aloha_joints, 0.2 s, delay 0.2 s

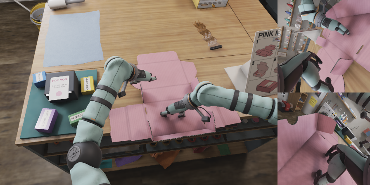R joints 86 36 -79 76 119 -54 -19, 550 13 861, 1 -1 -100, 14 99 0, 30, tips 12 10 91, 13 69 91, 5 37 63. L joints 79 38 -45 55 114 -76 -47, 686 126 948, 35 1 -94, -7 100 -2, 30, tips 12 -10 91, 13 -69 91, 5 -37 63. Torso joints 211. Base. Camera 223 208 1606, 53 -8 -84, -13 -99 1
[1.381, 0.661, -0.789, 0.963, 1.987, -1.334, -0.828, 0.37, 0.012, -0.010, 0.091, 0.013, -0.069, 0.091, 0.005, -0.037, 0.063, 1.503, 0.627, -1.382, 1.330, 2.070, -0.937, -0.328, 0.37, 0.012, 0.010, 0.091, 0.013, 0.069, 0.091, 0.005, 0.037, 0.063, 0.211, 0.000, 0.000, 0.000]

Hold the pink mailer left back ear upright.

[1.382, 0.656, -0.787, 0.952, 1.977, -1.321, -0.840, 0.37, 0.012, -0.010, 0.091, 0.013, -0.069, 0.091, 0.005, -0.037, 0.063, 1.487, 0.617, -1.381, 1.313, 2.072, -0.936, -0.350, 0.38, 0.013, 0.009, 0.091, 0.013, 0.069, 0.092, 0.005, 0.037, 0.062, 0.210, 0.000, 0.000, 0.000]
